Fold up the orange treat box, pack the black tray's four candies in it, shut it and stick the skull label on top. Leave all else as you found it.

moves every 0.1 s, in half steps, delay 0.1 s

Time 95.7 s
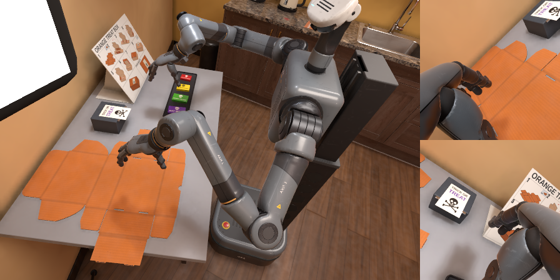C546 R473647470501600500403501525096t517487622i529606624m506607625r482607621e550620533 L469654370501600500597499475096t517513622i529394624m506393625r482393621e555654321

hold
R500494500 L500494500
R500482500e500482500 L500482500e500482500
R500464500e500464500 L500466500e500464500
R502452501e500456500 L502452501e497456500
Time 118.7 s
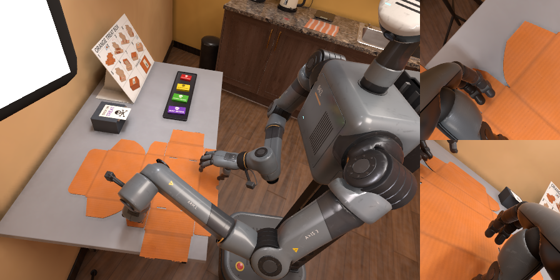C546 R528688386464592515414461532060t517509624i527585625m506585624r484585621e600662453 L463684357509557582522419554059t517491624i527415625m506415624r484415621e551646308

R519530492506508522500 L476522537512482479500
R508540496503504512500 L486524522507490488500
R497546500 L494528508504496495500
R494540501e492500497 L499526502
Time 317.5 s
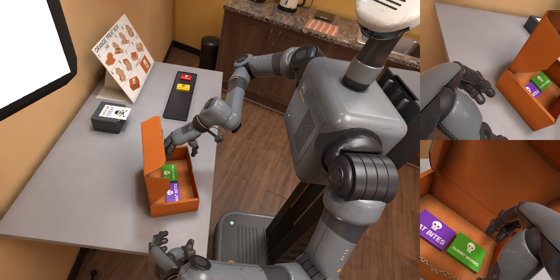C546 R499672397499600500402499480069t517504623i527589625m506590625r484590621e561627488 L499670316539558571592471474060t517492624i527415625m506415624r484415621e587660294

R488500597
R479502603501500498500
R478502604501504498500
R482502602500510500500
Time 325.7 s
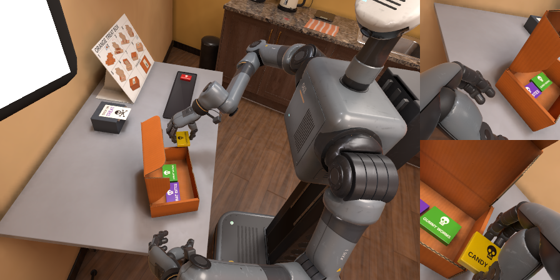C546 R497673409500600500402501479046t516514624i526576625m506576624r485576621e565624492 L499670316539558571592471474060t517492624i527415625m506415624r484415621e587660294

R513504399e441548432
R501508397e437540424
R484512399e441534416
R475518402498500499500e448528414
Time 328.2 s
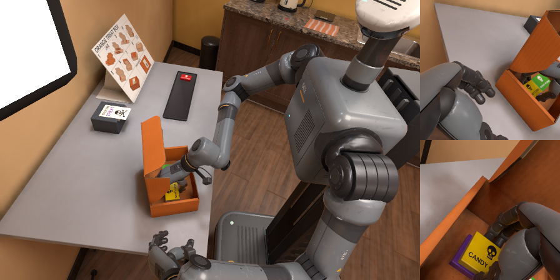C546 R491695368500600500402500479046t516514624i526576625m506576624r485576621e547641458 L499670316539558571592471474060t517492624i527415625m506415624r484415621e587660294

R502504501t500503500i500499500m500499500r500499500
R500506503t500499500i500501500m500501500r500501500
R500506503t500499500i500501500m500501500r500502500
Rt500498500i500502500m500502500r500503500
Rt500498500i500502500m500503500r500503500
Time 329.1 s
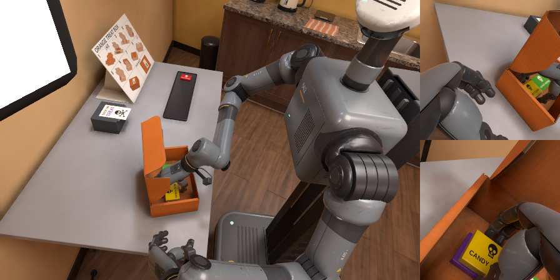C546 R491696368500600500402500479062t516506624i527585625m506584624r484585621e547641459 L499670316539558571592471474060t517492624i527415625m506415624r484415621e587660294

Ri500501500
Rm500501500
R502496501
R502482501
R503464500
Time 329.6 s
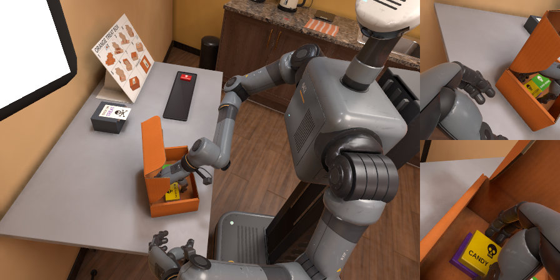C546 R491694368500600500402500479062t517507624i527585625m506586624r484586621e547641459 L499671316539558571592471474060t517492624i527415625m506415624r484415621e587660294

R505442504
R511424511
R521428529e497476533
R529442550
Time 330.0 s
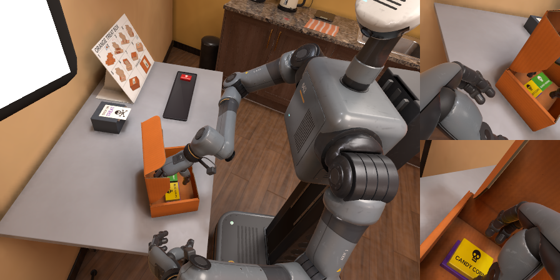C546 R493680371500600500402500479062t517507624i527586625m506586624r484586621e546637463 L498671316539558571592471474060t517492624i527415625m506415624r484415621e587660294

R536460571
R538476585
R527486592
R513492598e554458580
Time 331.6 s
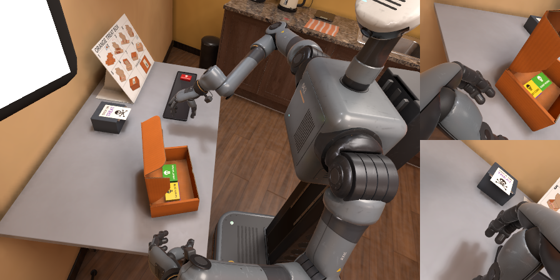C546 R494675458500600499402500521062t517507624i527586625m506586624r484586621e588600505 L499670316539558571592471474060t517492624i527415625m506415624r484415621e587660294

R498508604501544498500
R498510604501546498500
R498508604502544501500
R499508603502544501500e504486501
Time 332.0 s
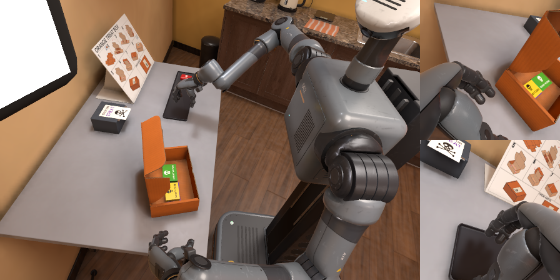C546 R494677481500600499415501553062t517507624i527586625m506586624r484586621e592596506 L498671316539558571592471474060t517492624i527415625m506415624r484415621e587660294

R499508603500544500500e497492500
R497508602500544500500e494500501
R499508603500544500500
R498508604503544500500
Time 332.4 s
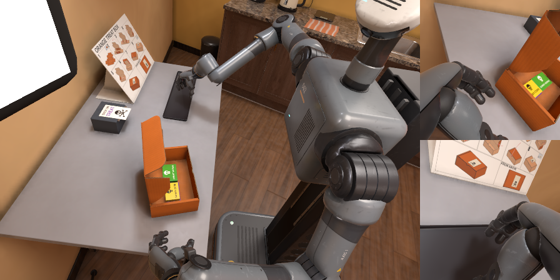C546 R494679504500600499438501579062t517507624i527586625m506586624r484586621e591595506 L499671316539558571592471474060t517492624i527415625m506415624r484415621e587660294

R498508604503544500500
R499508603500544500500
R498508604500546500500
R498508604500546500500
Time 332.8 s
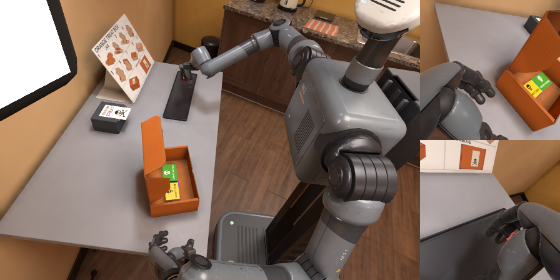C546 R494681527500600499469501595062t517507624i527586625m506586624r484586621e588600505 L499670316539558571592471474060t517492624i527415625m506415624r484415621e587660294

R498508604503544500500
R498508604503544500500e455534486
R497510599500542500500
R497508592502538501500
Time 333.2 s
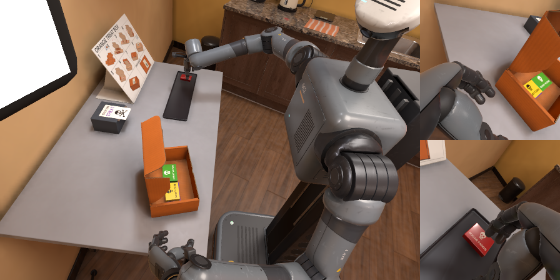C546 R494683550500600499502501600062t517507624i527586625m506586624r484586621e578608502 L499670316539559571592471474060t517492624i527415625m506415624r484415621e587660294

R499506567503528500500
R500502543503518500500
R500502520503510500500
hold
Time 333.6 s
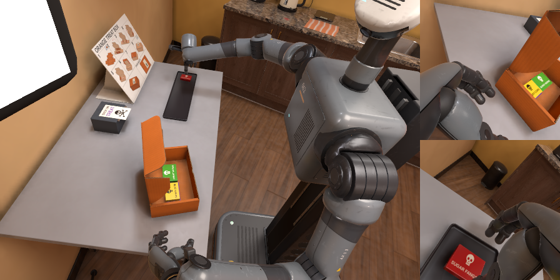C546 R494684561500600499518501598062t517507624i527586625m506586624r484586621e570613499 L498671316539558571592471474060t517492624i527415625m506415624r484415621e587660294

hold
hold
R500510500
R499522502
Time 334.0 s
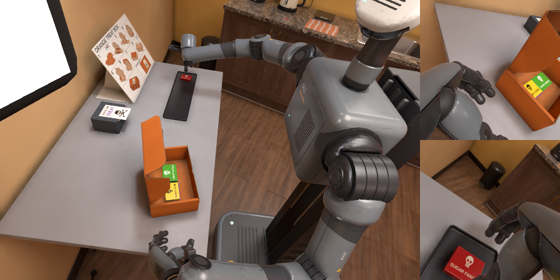C546 R494685561500600500518500598062t517507624i527586625m506586624r484586621e570613498 L499670316539558571592471474060t517492624i527415625m506415624r484415621e587660294

R497536500500498500500
R498542499
R498544499
R500540500
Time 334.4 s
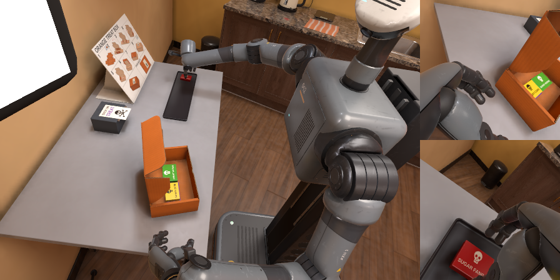C546 R493694561500600500517500599062t517507624i527586625m506586624r484586621e567618495 L499670316539558571592471474060t517492624i527415625m506415624r484415621e587660294

R500530500
R500518500
R500508500
hold
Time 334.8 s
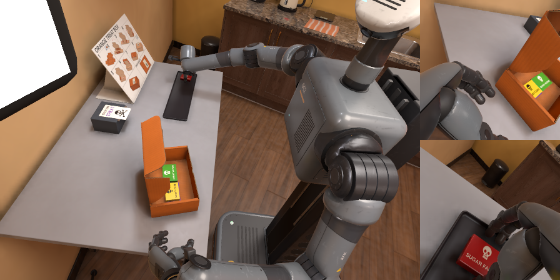C546 R493697561500600500517500599062t517507624i527586625m506586624r484586621e565620493 L499670316539558571592471474060t517492624i527415625m506415624r484415621e587660294

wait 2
R500506500t500506500i499494500m500495501r500495500
R500506503t500511500i499489500m500489500r501489500
Rt500512500i499488500m500488500r501488500
Rt500511500i499493500m500488500r501489500
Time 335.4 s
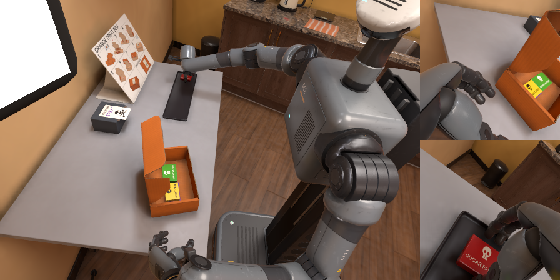C546 R493697562500600500517500599050t517513624i526578625m506580624r485579621e564620493 L499670316539558571592471474060t517492624i527415625m506415624r484415621e587660294

Ri500495500m500495500r500495500
Rt501500500i500499500m500501500r500495500
Rt501503499i500497499m500500499
Rt501508499i500495499m500499499
Rt501510498i500495499m500498499
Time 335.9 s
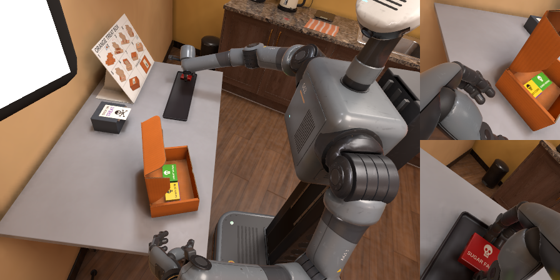C546 R493697562500600500517500599043t516515624i526573624m506574624r485571621e564620493 L499670316539558571592471474060t517492624i527415625m506415624r484415621e587660294

Rt501512499i500494500m500497500
Rm500496500
Ri500494499r500498499
R501504498
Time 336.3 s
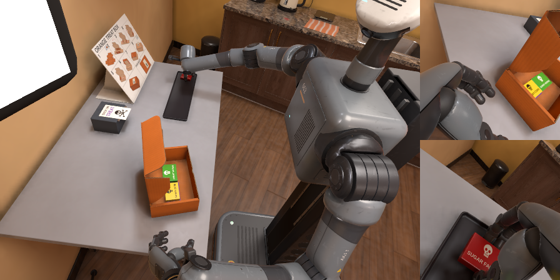C546 R493697562500600500517500599041t517516624i526573625m506573624r485571621e564620493 L499670316539558571592471474060t517492624i527415625m506415624r484415621e587660294

R501492498
R501474498
R504450488500496500500
R508438471500488500500e553452539
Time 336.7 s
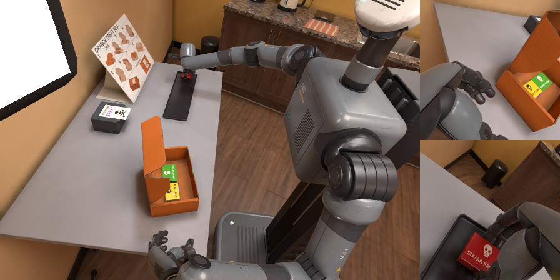C546 R493692560500600500516500599041t517516624i526573624m506573624r485570621e569617497 L498671317539558571592471474060t517492624i527415625m506415624r484415621e587660294

R513448447500478500500
R519466423500470500500
R521480407500464500500
R521488400498460499500
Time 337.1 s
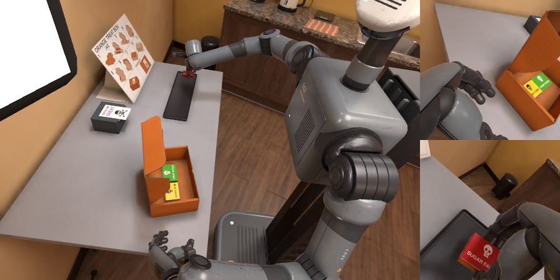C546 R497684545499600501495499600041t517516624i526573624m506573624r485570621e584606504 L499670316539558571592471474060t517492624i527415625m506415624r484415621e587660294

R522490396498458499500
R524490394498458499500e538440509
R525490396498460499500
R524492397497460500500
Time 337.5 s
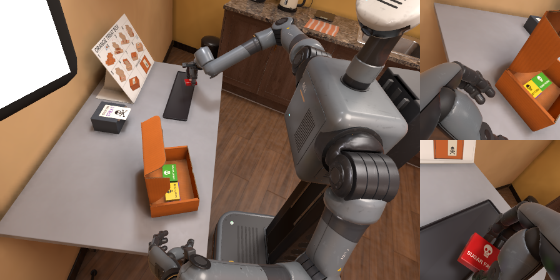C546 R502681523500600501465499594041t517516624i526573624m506573624r485570621e593594506 L499670316539558571592471474060t517492624i527415625m506415624r484415621e587659294

R522492396497458500500t499511498r500499500
R522490396498458499500
R522490396498458499500
R523492399498460499500
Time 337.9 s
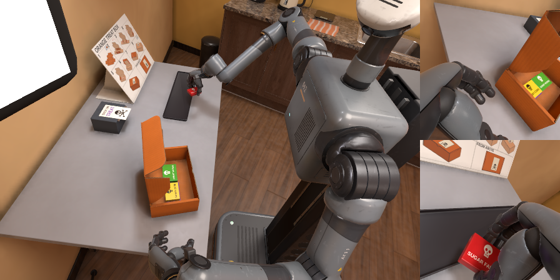C546 R506679500500600501437499578041t515516623i526573624m506573624r485571621e597585506 L499671316539558571592471474060t517492624i527415625m506415624r484415621e587659294

R524492397498460499500
R524490397498460499500
R525490398498460499500
R523490402500460500500t502511499m500497499
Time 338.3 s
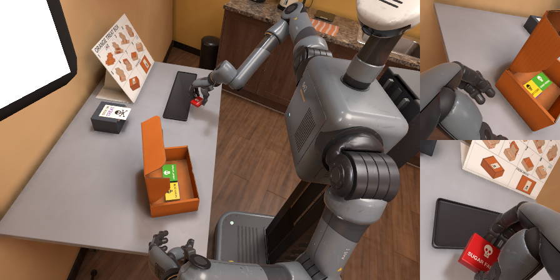C546 R511677477500600500417500555041t515516623i526573624m506573624r485571621e598582506 L499670316539558571592471474060t517492624i527415625m506415624r484415621e587659294

R520490399500458500500
R513490401498460499500e492522501
R495492405498462499500e484544505
R476492410500460500500e475570503
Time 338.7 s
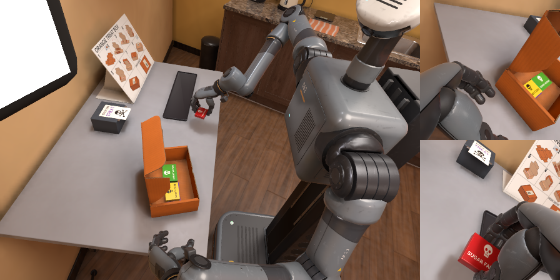C546 R513675455500600501404500527041t516516623i526573624m506573624r485571621e596589506 L499671316539558571592471474060t517492624i527415625m506415624r484415621e587660294

R458492414499460502500
R445492417497462500500
R441492416498462499500
R443492413500462500500
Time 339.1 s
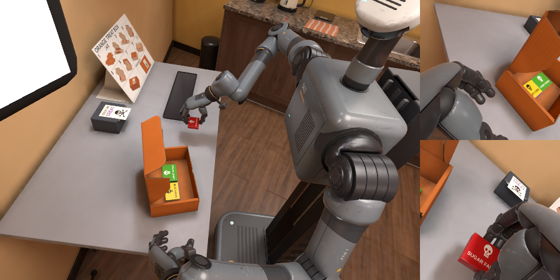C546 R502673436500600500400500497041t516516623i526573624m506573624r485571621e586606504 L499670316539559571592471474060t517492624i527415625m506415624r484415621e587660294

R457494411500470500500
R476494410499478502500
R498496405499488502500e442552460
R513498401e443554453
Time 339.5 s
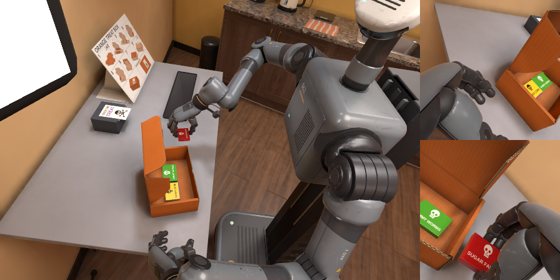C546 R496672416500600500402500479041t516516623i526573624m506573624r485571621e571619497 L498670316539559571592471474060t517492624i527415625m506415624r484415621e587660294

R517500399
R513502404
R493508421
R471518440
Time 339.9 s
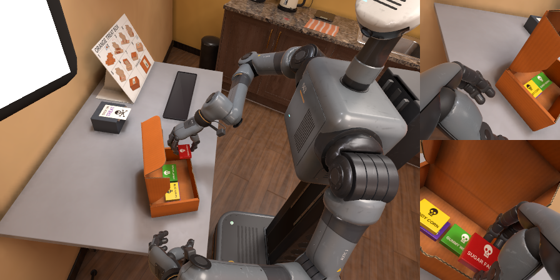C546 R497673395500600500402500479041t516516623i526573624m506573624r485571621e559630484 L499671316539558571592471474060t517492624i527415625m506415624r484415621e587660294

R454538462
R447556480
R459564491e492514478
R477566497e500514487
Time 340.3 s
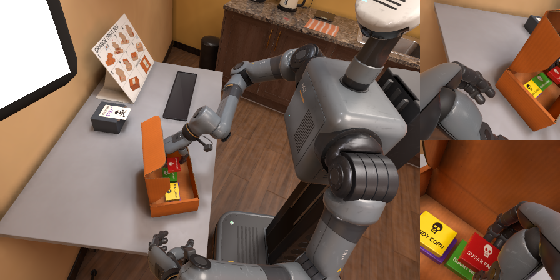C546 R488684389500600500402500479041t516516623i526573624m506573624r485571621e554635475 L498671316539558571592471474060t517492624i527415625m506415624r484415621e587660294

R489556501
R499542502
R502526501
R499516502
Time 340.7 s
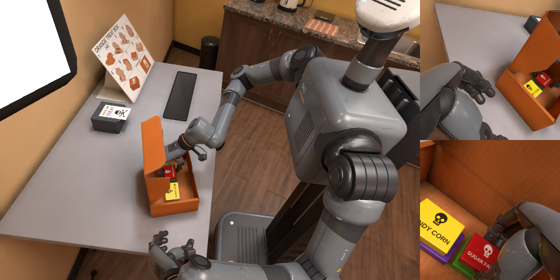C546 R486694389500600500402500479041t516516623i526573624m506573624r485571621e555638474 L499670316539558571592471474060t517492624i527415625m506415624r484415621e587660294

hold
hold
Rt500508499i500496499 Lt500503500i500497500m500497500r500497500
Rt500503500i500499500m500499500r500499500
Rt500499500i500501500m500501500r500501500
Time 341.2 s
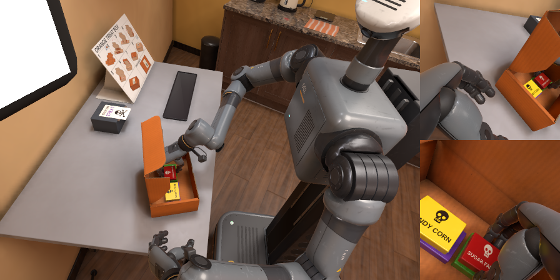C546 R486695389500600500402500479041t516515623i526573624m506573624r485571621e555638474 L499670316539558571592471474064t517493624i527413625m506413624r484413621e587660294

Rt500499500i500501500m500502500r500502500
Rt500498500i500502500m500502500r500503500
Rt500498500i500503500m500503500r500503500
Rt500495500i501507500m500508500r499507500
Rt501490500i501512500m500514500r499514500
Rt501493500i501511500m500511500r499513500
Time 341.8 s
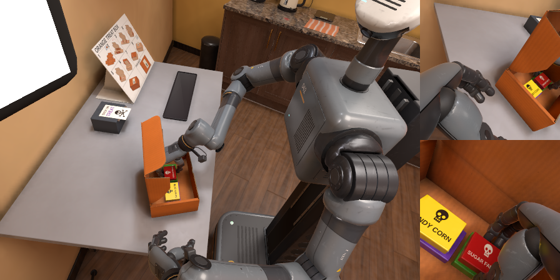C546 R486695389500600500402500479051t516511623i526579624m506579624r485577621e555638474 L499671316539558571592471474066t517494624i527412625m506412624r484412621e587660294

hold
hold
hold
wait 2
R502496501
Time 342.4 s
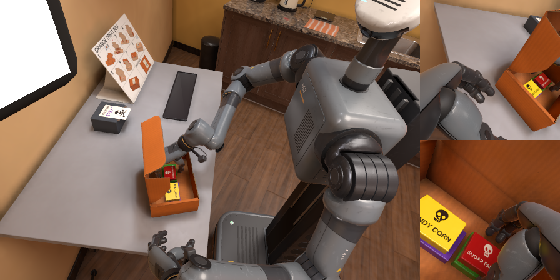C546 R486695389500600500402500479066t517505623i527588624m506588624r484588621e555638474 L499671316539558571592471474066t517494624i527412625m506412624r484412621e587660294

R503482500
R504466501
R508444503
R515426504
